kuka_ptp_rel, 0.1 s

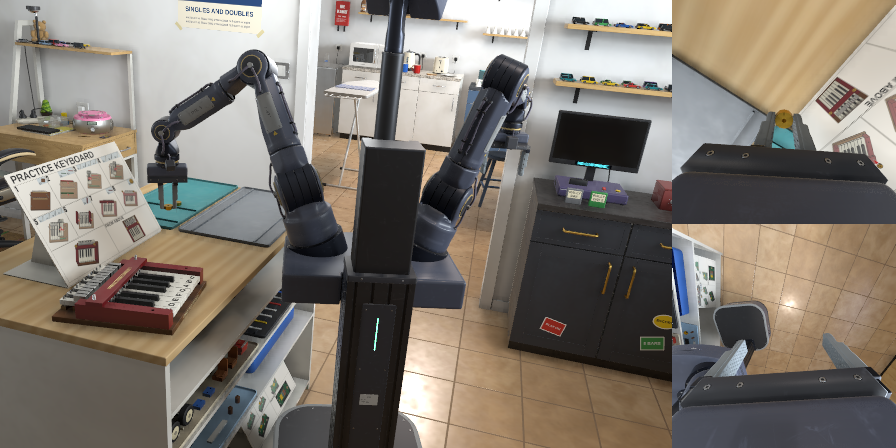R joints 32 -9 2 104 -18 75 -27, 286 -426 1108, 0 0 -100, 0 -100 0, 110. L joints 9 26 -71 99 24 54 107, 228 581 960, 1 0 -100, -22 97 0, 24. Torso joints 537. Base. Camera -1402 216 1544, 93 -8 -35, -5 -100 8

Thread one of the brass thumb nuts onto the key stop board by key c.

L: PTP_REL {A1 2.49, A2 -1.59, A3 -0.75, A4 1.21, A5 0.13, A6 -0.47, A7 -1.59}
L: GRIP(0.3)
